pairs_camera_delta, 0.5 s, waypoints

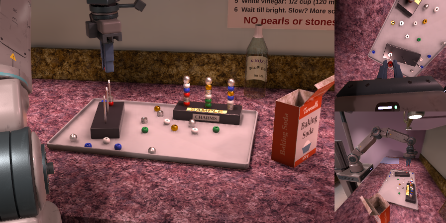R -147 -113 1196, 1 92 39, 39 35 -85, 15. Base. Camera 494, -1 -92 -39

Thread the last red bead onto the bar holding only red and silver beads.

position x=+2 y=+21 z=+8 grip=-5 | base forward=+0 left=+0 turn_left=+0.0
